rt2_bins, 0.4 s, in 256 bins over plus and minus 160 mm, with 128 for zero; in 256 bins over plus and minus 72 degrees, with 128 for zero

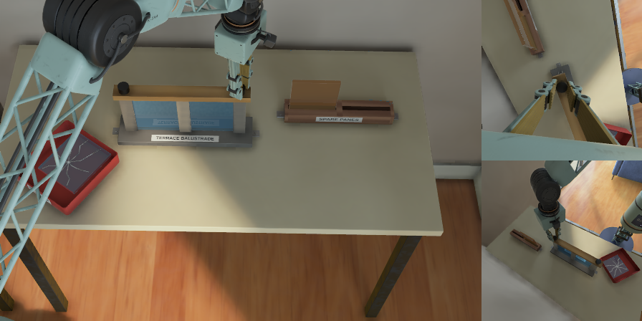R 764 -522 224, 0 0 -100, -90 44 0, 28. Camera -313 -532 1614, 52 0 -85, 2 -100 1

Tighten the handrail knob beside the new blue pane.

0 128 128 128 128 128 66 223
